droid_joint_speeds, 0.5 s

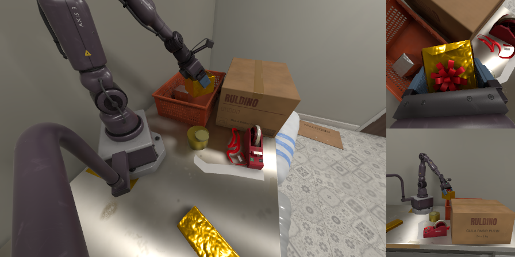R joints -18 -1 0 138 -39 11 -132, 342 87 271, 58 6 -81, 11 -99 0, 84. Camera 101 -406 527, 27 64 -72, 92 -39 0

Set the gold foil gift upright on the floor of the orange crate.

[-0.22, 0.55, 0.13, -0.37, 0.15, -0.25, -0.44, 0.14]
